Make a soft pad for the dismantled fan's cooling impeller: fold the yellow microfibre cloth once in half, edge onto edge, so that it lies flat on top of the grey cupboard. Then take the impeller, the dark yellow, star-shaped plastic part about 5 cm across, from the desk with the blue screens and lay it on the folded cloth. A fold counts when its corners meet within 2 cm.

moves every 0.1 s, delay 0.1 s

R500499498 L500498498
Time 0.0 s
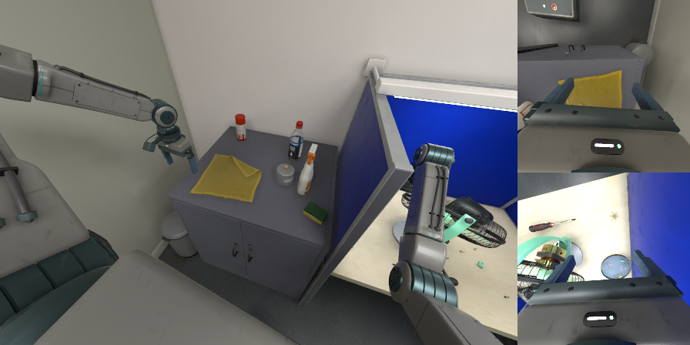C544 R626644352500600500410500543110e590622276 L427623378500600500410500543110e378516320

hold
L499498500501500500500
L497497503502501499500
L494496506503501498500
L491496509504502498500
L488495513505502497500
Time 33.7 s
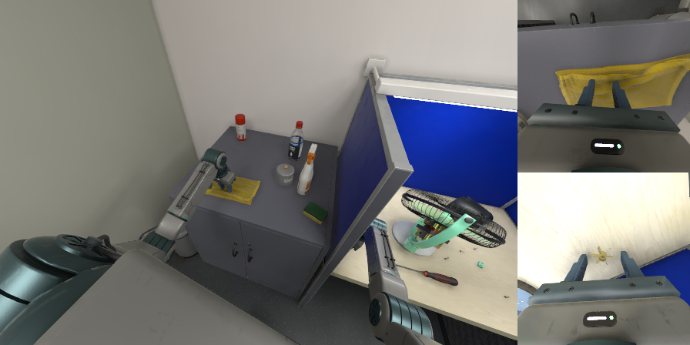C544 R608724347491599510426500433063e579637264 L457672392506599512408500539032e416641306

L458498509501478500500
L457498509500478500500
L458498509500477500500
L458498509500477501500
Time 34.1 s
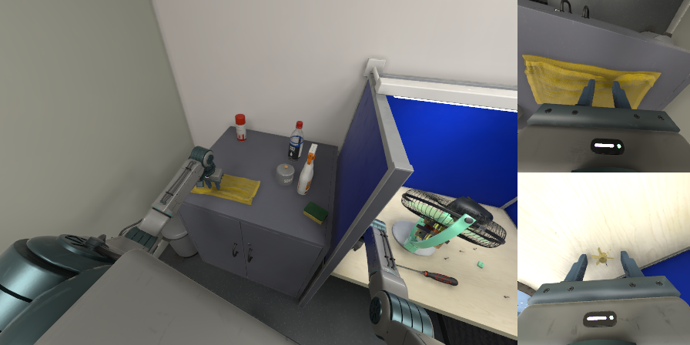C544 R608724348491599510426500433063e579637264 L442672396502599513401500513032e405635307

L458499509500478501500
L459499509500478500500
L460499508501479500500
L464498507501481500500
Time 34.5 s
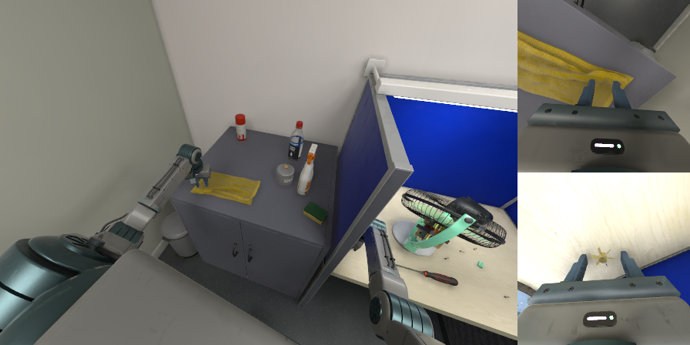C544 R608724348491599510426500433063e579637264 L427672400498599513401500485032e396629308

L472498505500485500500
L481498503500490500500
L491498501500495500500
hold
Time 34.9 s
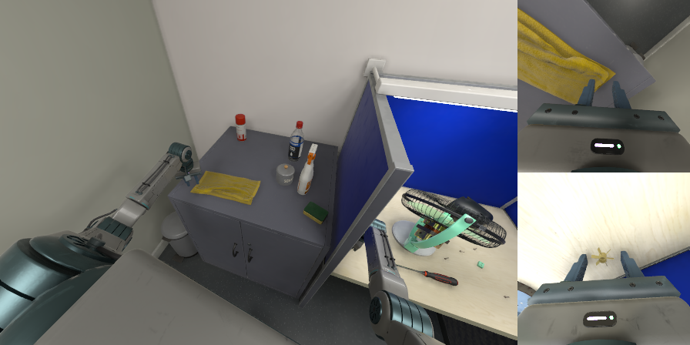C544 R608724348491599510426500433063e579637264 L417672402496599513405500467032e392626308

hold
hold
L501499499500498500496
L501500499500495500500
L501502499500491500500
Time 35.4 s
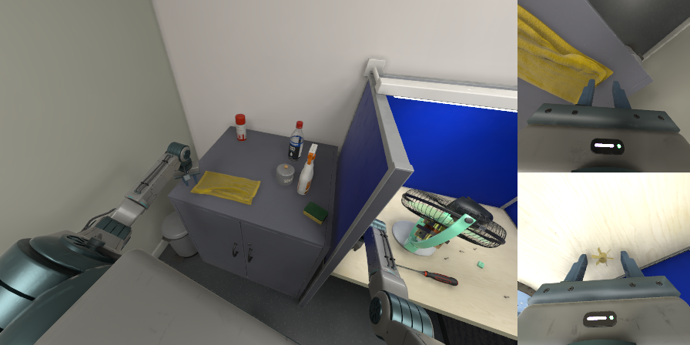C544 R608724348491599510426500433063e579637264 L417672402496599513406500466032e393626309

L501504499499487500500
L502506500499483499500
L502507500499481499500
L502507499499480499500
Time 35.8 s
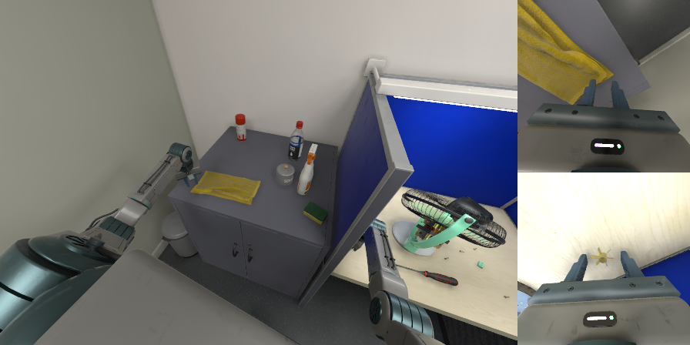C544 R608724348491599510426500433063e579637264 L417674402494599511413500451028e395628309

L502507499499480499500
L501507500499479499500
L501507500499479499500
L502507499499480499500
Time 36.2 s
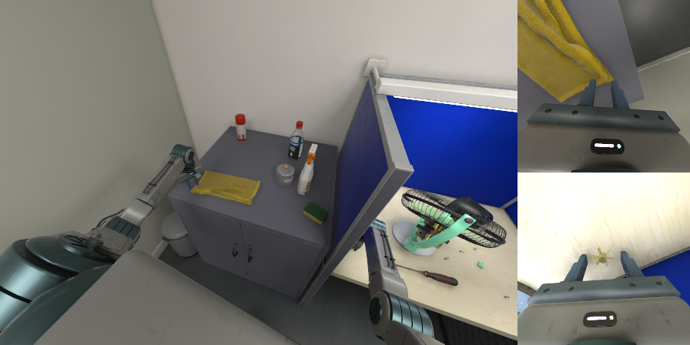C544 R608724348491599510426500433063e579637264 L418677402493599508428500430028e399629311

L502507499499481499500
L501506499499484500500
L501505499500488500500
L501507499500493500500
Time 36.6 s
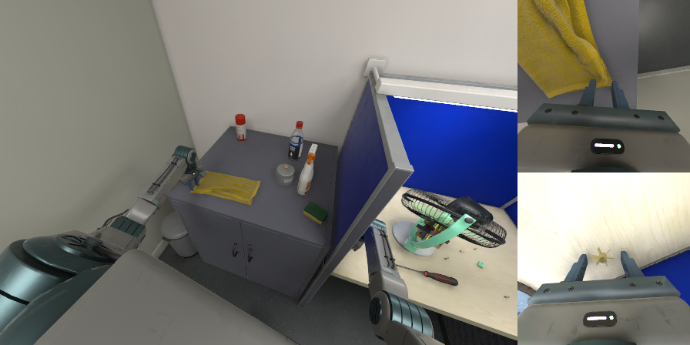C544 R608724348491599510426500433063e579637264 L418680402492600505445500416028e401630312

L501510499
L501511499
L501511499
hold
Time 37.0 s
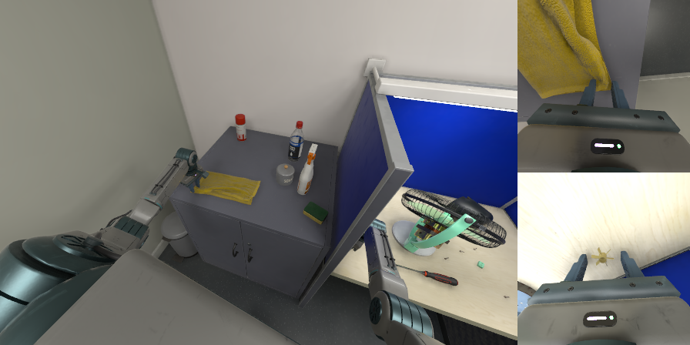C544 R608724348491599510426500433063e579637264 L418684402493600504449500414028e403631311

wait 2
L500499499500500500472
hold
L500500499
hold
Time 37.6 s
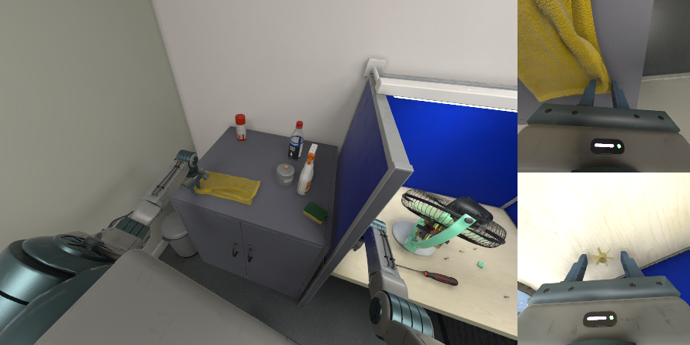C544 R608724348491599510426500433063e579637264 L418686402492600504449500414028e403632311

hold
hold
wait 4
L500494498
L499488497
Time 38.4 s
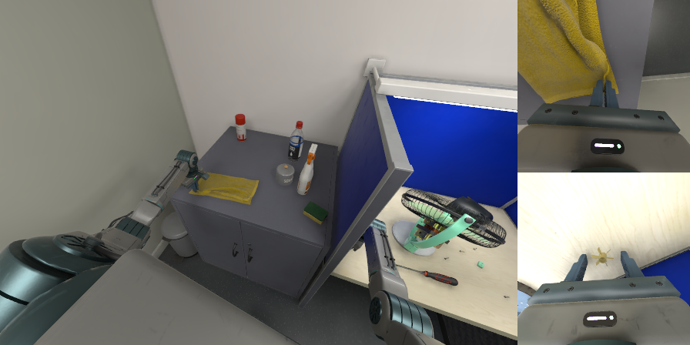C544 R608724348491599510426500433063e579637264 L418686403493600504449500414004e403631311

L497482494
L495481492
L493490490
L492501489
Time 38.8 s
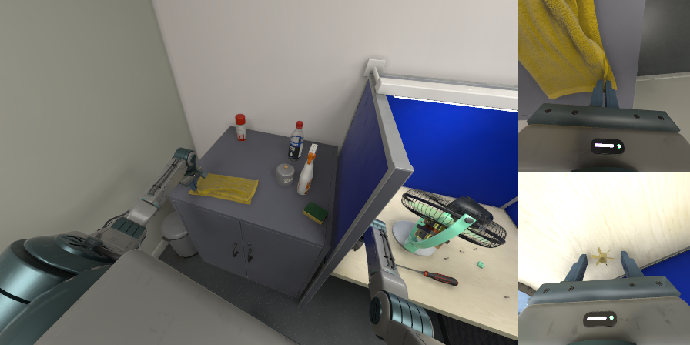C544 R608724348491599510426500433063e579637264 L417680400492600505449500414004e399630310

L494509491
L497510495
L499507497
hold
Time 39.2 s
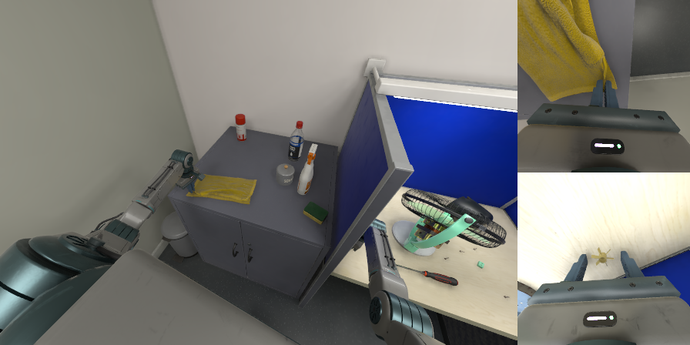C544 R608724348491599510426500433063e579637264 L415683398493600504449500414004e397630308

hold
L501498499
hold
hold
L502492500500501500500
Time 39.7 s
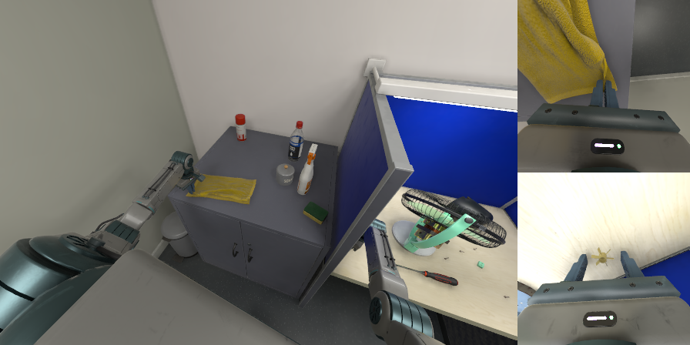C544 R608724348491599510426500433063e579637264 L415684398492600504449500414004e397630308

L504485502500502500500
L507473507500503500500
L511464511500504500500
L514459515500504500500
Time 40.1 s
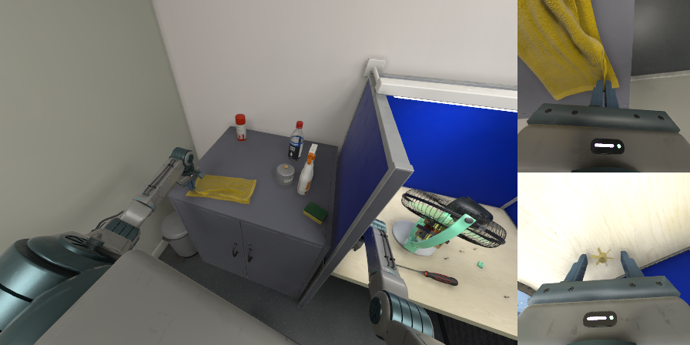C544 R608724348491599510426500433063e579637264 L417677401493600505446500416004e398629311

L516458517500504500500
L518459518500503500500
L519462519500503500500
L516469516
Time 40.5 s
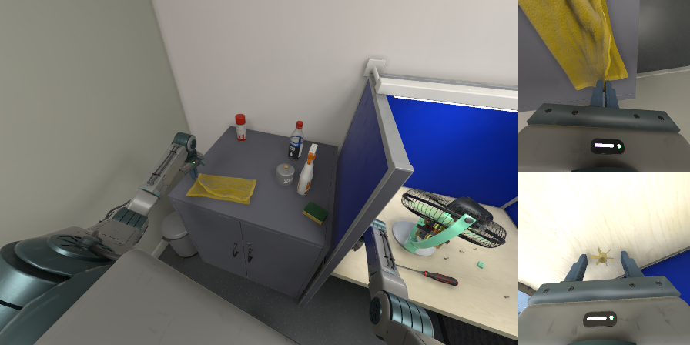C544 R608724348491599510426500433063e579637264 L423663407493600505443500418004e404626319

L512477511500502501500
L507487505
hold
hold
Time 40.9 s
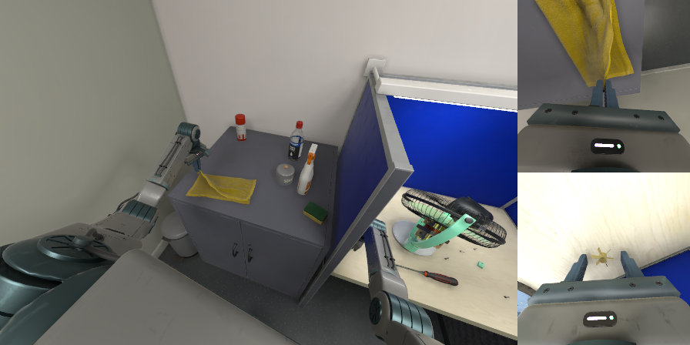C544 R608724348491599510426500433062e579637264 L426657410492600505442499419004e408625323

L500498499
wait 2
L498501496500499500500
L495506492500498500500
L491513486500495500500
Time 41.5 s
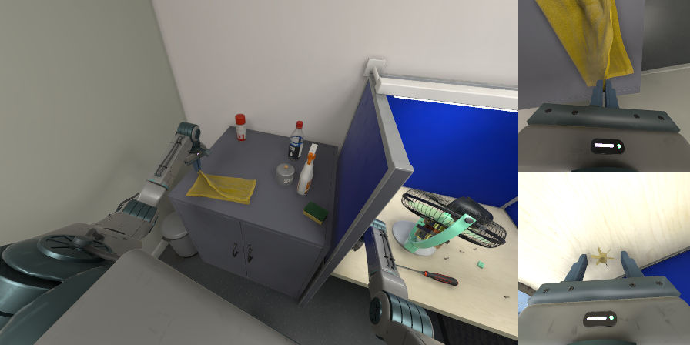C544 R608724348491599510426500433062e579637264 L425659409492600505443500418004e407625322

L487519481500494500500
L486523479500492499500
L485525479500492499500
L486527480500491500500
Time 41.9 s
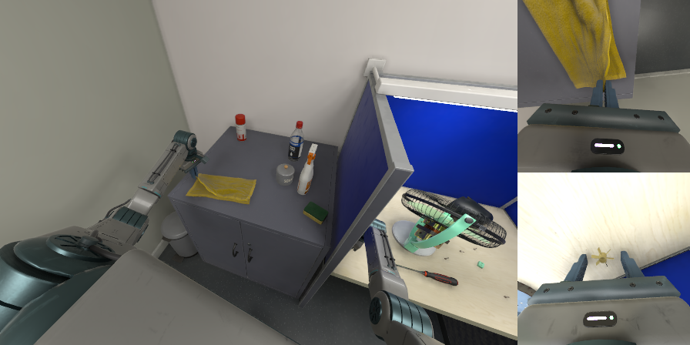C544 R608724348491599510426500433063e579637264 L420666403493600504450500413004e400626315

L487528481500491500500
L488529483500490500500
L489529484500489500500
L492525486500489500500
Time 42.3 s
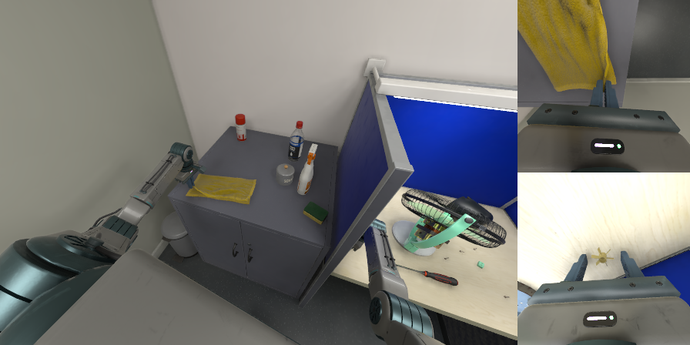C544 R608724348491599510426500433063e579637264 L415678397492600503462500407004e395628309

L494520489500489500500
L496514492500491500500
L498509494500493500500
L499504496
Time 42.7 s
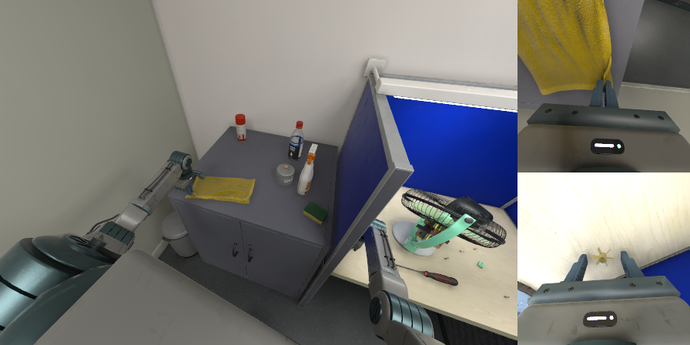C544 R608724348491599510426500433063e579637264 L414684394492600502472500404004e394629306

hold
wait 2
L501498499500500501540
L501498499500500501540
L501498499500500500540
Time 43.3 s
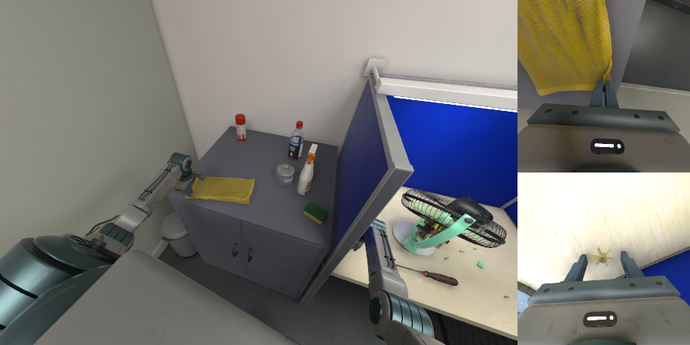C544 R608724348491599510426500433063e579637264 L414684394491600502473499404012e395630306

L500498499500499500534
hold
hold
L501499499
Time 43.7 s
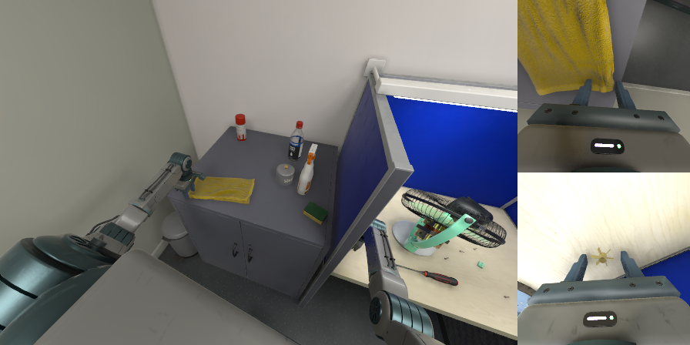C544 R608724348491599510426500433063e579637264 L414684394491600502473499404045e394630306

hold
hold
hold
L500496499
L500492499
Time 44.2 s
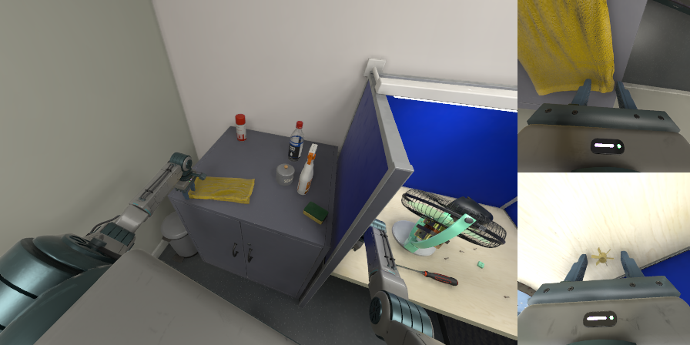C544 R608724348491599510426500433063e579637264 L414684394491600502473499404046e395630306

L500484499
L501476499
L501471499
L501468499
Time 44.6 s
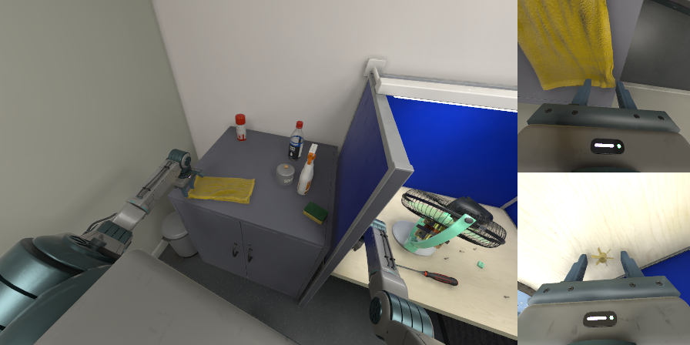C544 R608724348491599510426500433063e579637264 L414676394491600502473499404046e392627307

L500471498
L500477499
L500485498
hold
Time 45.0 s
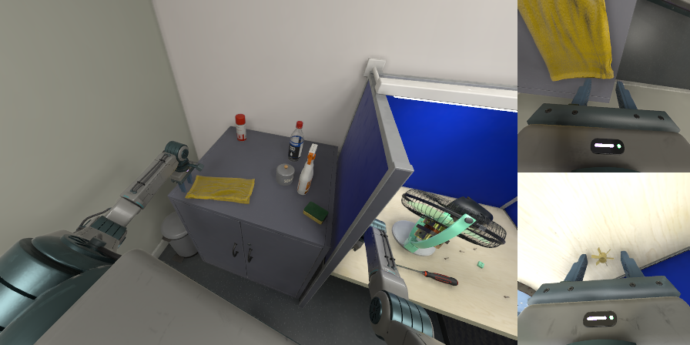C544 R608724348491599510426500433063e579637264 L414669394491600502473500404046e389624308

hold
hold
R500499499500499501497
hold
hold
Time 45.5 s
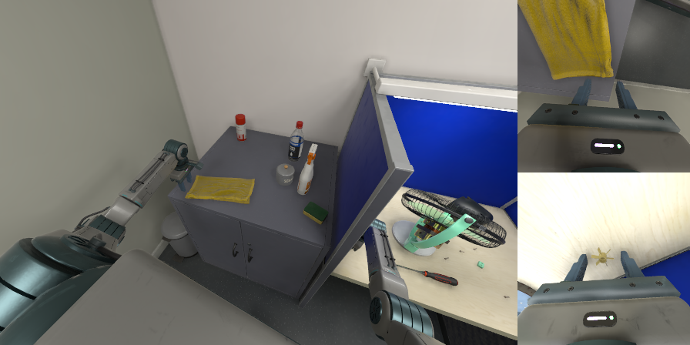C544 R608724348490599510426500433063e580637264 L414668394491600502473499404046e389624308

R500499499501500500500
R500499499501500500497
L501498499
R500499499500500500497
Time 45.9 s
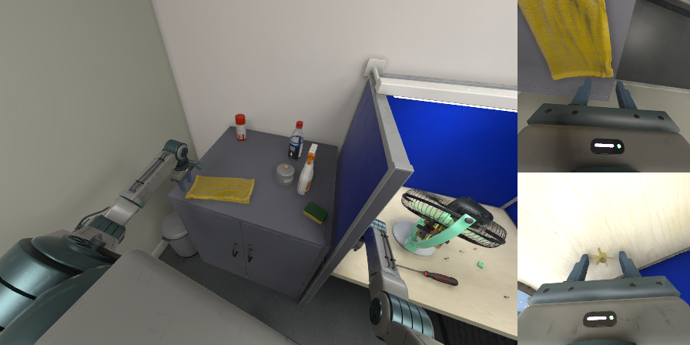C544 R608724348490599510426500433053e579638264 L414668394491600502473499404046e389624308

hold
R501499499500500500497
hold
R500499499500500500497
